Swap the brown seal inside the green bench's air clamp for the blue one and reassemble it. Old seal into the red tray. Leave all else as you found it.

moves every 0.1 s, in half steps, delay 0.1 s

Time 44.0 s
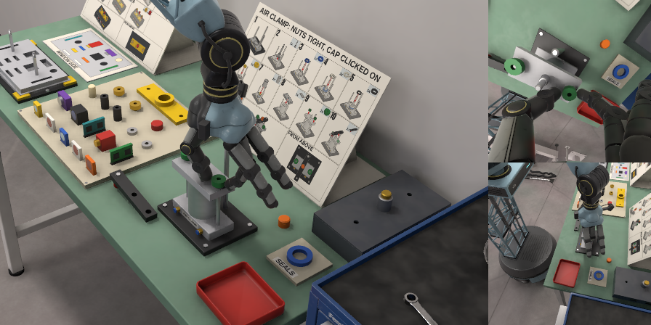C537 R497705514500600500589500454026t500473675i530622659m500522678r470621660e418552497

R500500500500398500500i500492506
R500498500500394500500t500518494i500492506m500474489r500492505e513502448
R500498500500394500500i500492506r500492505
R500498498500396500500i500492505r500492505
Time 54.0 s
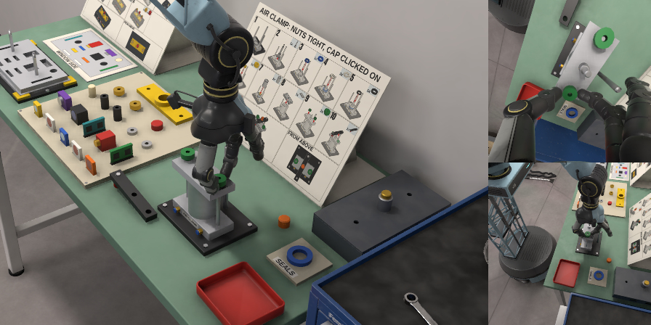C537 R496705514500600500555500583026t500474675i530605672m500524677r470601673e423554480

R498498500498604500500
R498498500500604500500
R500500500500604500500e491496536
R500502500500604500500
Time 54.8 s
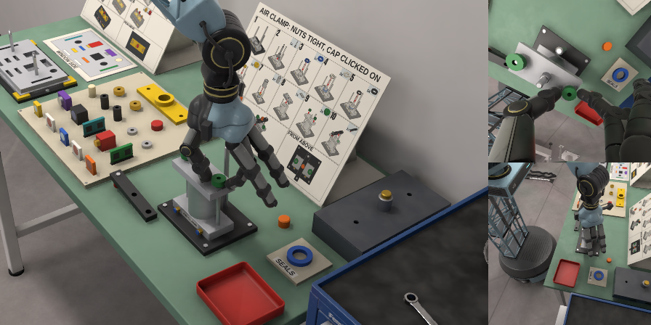C537 R496705514500600500590500457027t500473676i530619662m500524678r470618663e419552496

R500500500500424500500t500519493i500492506m500472488r500493505
R500498500500400500500i500492506r500492506
R500498500500394500500t500518494i500492505r500492506
R500498500500394500500i500492505r500492505
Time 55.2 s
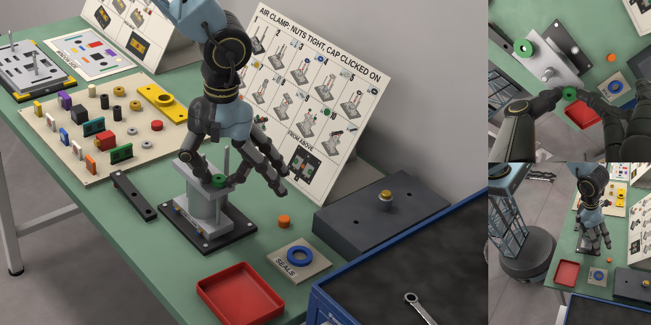C537 R497705514500600500600500496021t500476675i530615664m500521677r470616664e420553492

R500498500500396500500i500492505r500492505
R500498500500396500500i500492505r500492505e511506450
R500498500502396500500i500493504r500492505
R500498498502396500500t500516494i500493504m500476490r500492505
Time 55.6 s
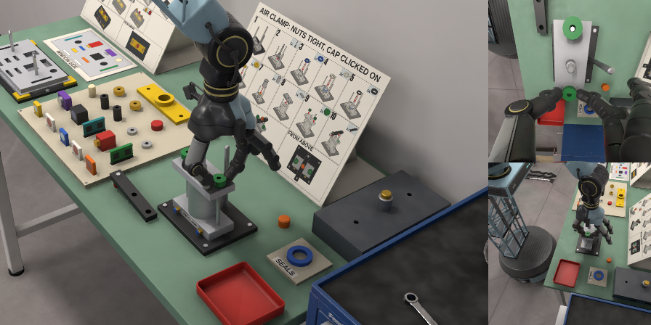C537 R497705514500600499575500566021t500476675i530606670m500521677r470606670e422553483

R500498498500396500500i500493504r500492504
R500500500500402500500t500512496i500496502m500482493r500496502
R500500498500430500500t500504499i500501499m500493498r500502499
R500498498500468500500t500499500i500504498m500500499r500505497
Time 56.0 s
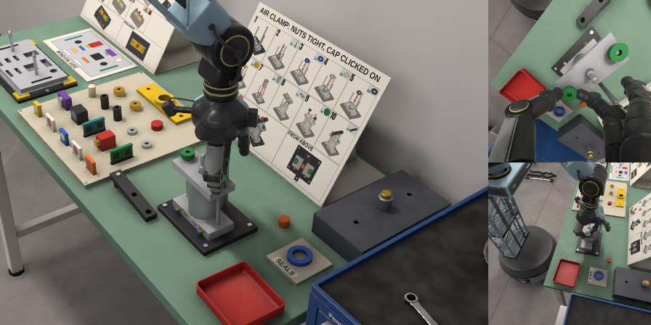C537 R497705514500600500510500600021t500476675i530598674m500521677r470597675e424555474

R500500500500526500500m500500499
R500500500500576500500t500499500m500499500
R500500500500600500500t500499500i500501499m500499500
R500498500500604500500t500498500m500499500
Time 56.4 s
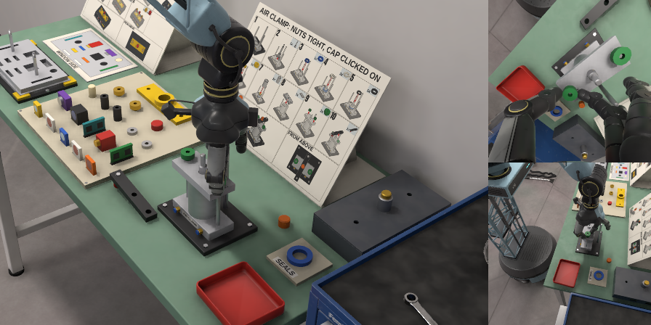C537 R497705514500600500520500598025t500475675i530602672m500524677r470602673e424555475

R500500500500606500500
R500500500500604500500e491494540
R498500500500604500500
R498500500500604500500
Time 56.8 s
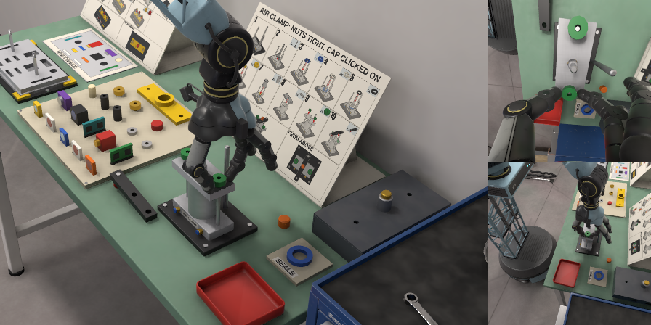C537 R497705514500600500582500557027t500473676i530602672m500523678r470602672e421553484

R498500502500604500500t500501500
R500500502500604500500
R500500498500598500500i500522485m500501500r500522485
R500500498500570500500t500499500
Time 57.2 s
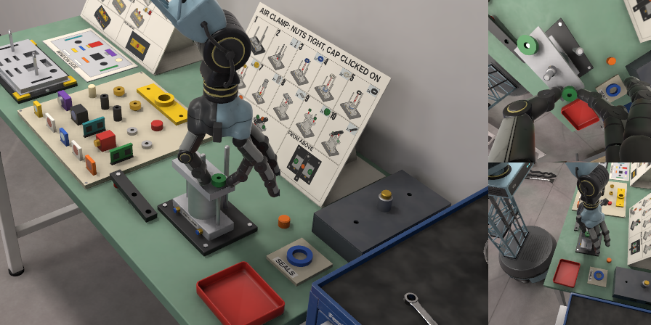C537 R496705514500600500599500484026t500474676i530602672m500523677r470602672e419552494

R500500500500540500500t500507498i500515490m500490497r500515490
R500500500500516500500t500514495i500497503m500479492r500497502
Rt500519493i500492506m500473489r500492506
Ri500492506r500492506
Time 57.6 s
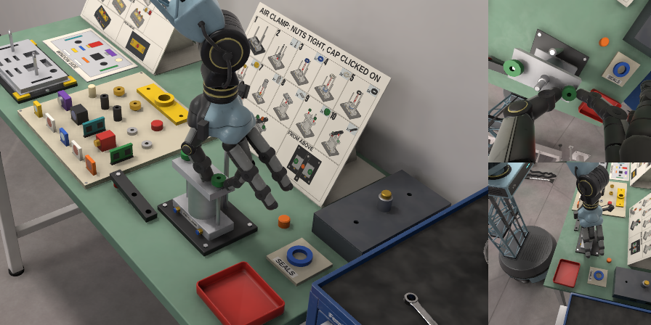C537 R496705514500600500587500450022t500475675i530621660m500521677r470621660e418552498

Ri500492506r500492506
R500498500500494500500i500492505m500475490r500492505
R500498500500458500500i500492505r500492505
R500498500500418500500i500492505r500492505
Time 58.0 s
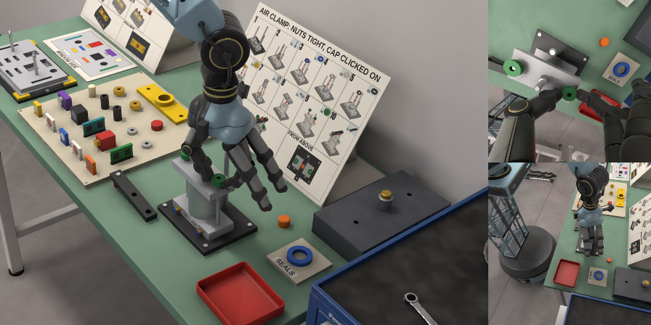C537 R496705514500600500588500452021t500476675i530611668m500520677r470610668e418552498

R500498500500398500500i500492505m500474489r500492505e512502454
R500498500500396500500i500492505r500492504
R500498500500396500500
R500498500500396500500
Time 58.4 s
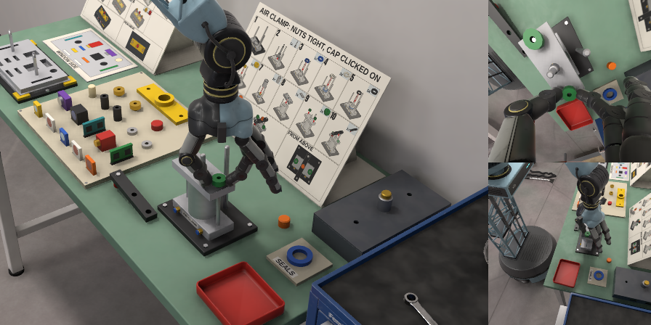C537 R497705514500600500599500515021t500476675i530601674m500520677r470601674e420552490

R500498500500396500500r500496502
R500498500500396500500
R500498498500396500500
R498498498500396500500e513512448
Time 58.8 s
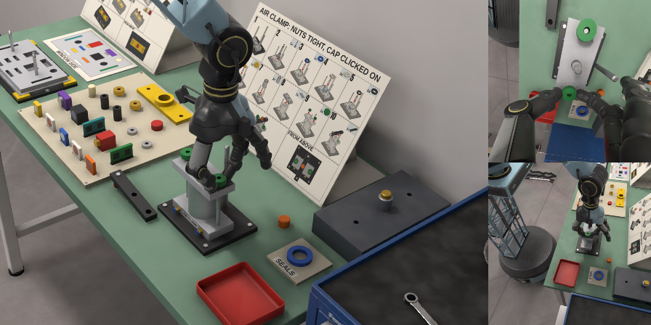C537 R497705514500600500561500579021t500476675i530598675m500520677r470596676e422554481

R498500498500402500500t500513495m500480492
R500500498500428500500t500504499m500493498
Rt500499500m500499500r500501500
R500500498500526502500m500500499
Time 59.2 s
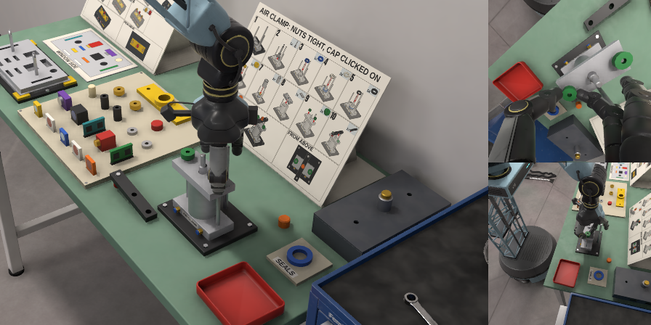C537 R497705514501600500498500600022t500476675i530598675m500521677r470594677e424556472

R500500500500576502500t500499500m500500499
R500500500500600500500t500499500
R498498500498606500500
R498500500500606500500
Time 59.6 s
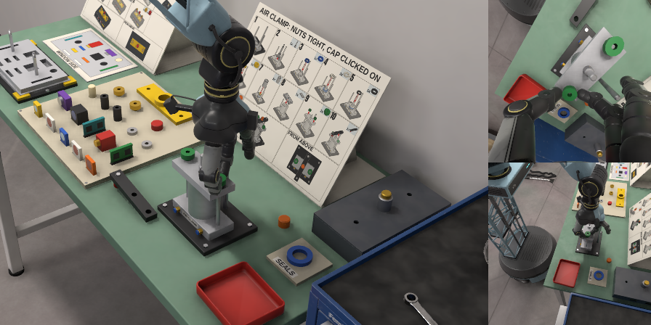C537 R497705514500600500538500592026t500474675i530598675m500523677r470596676e423554477

R500500500500604500500m500498500
R500500500500604500500
R500498500500604500500e491496540
R500500500498604500500m500498500
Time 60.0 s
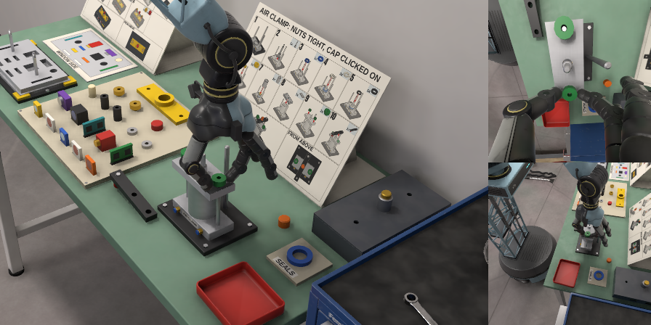C537 R497705514500600500592500540026t500474675i530598675m500523677r470596677e421553487

R500500498500604500500t500501500
R500500502500598500500i500526482m500497500r500529481
R500500500500570500500t500509498i500521486m500487496r500524485
R500500500500532500500t500516495i500510493m500477491r500511493
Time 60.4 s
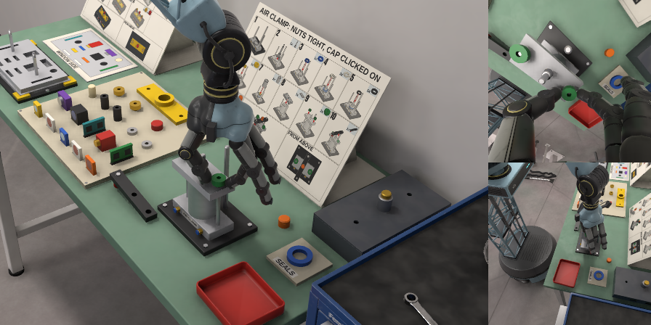C537 R497705514500600500594500467026t500474675i530603673m500523677r470601674e419552495

R500500500500474500500t500518493i500493504m500474489r500496503
R500500500500424500500t500519493i500492505m500474489r500492506
R500500500500400500500i500492505r500492505
R500500500500396500500i500492505e510502452
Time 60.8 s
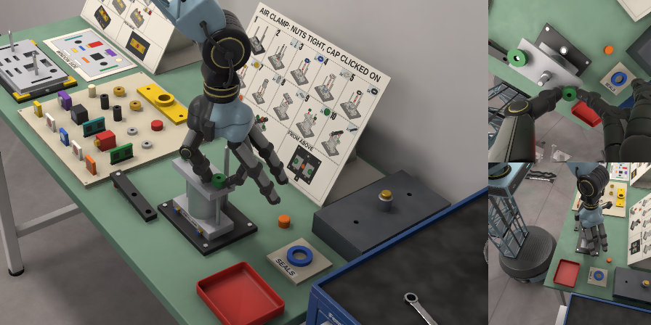C537 R497705514500600500597500477021t500476675i530610667m500520677r470612667e419552495

R500500500500394500500i500492505r500495503
R500500498500394500500i500492504m500473489r500493504
R500500500500396500500i500492504r500493504
R500500500500396500500i500493503
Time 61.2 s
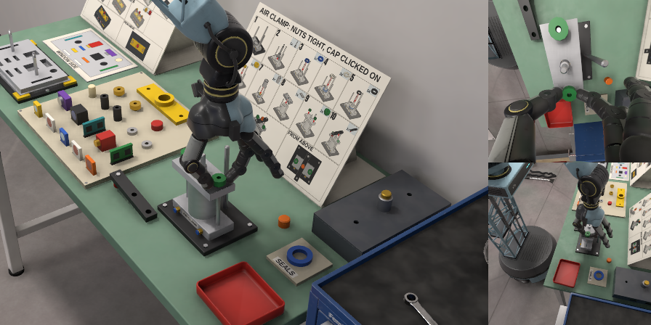C537 R497705514500600500586500551021t500476675i530602673m500521677r470605672e421553485

R500500498500396500500
R500500498500396500500t500517494m500474489r500498501
R500500498500402500500t500512496m500480493e513512450
R500500498500430500500t500504499i500501500m500493498r500499500
